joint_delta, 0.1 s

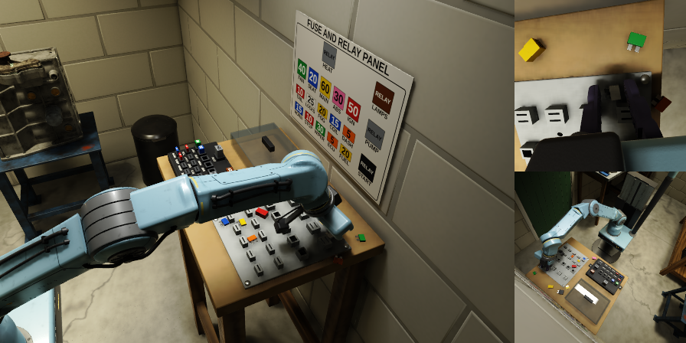R joints 21 55 35 51 -44 62 -18, 808 -84 884, 46 6 -88, 12 -99 0, 27. Torso joints 352. Base. Camera 425 -567 1509, 31 71 -63, 92 -40 0

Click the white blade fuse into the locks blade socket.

R502502497516502479517500 B500500500
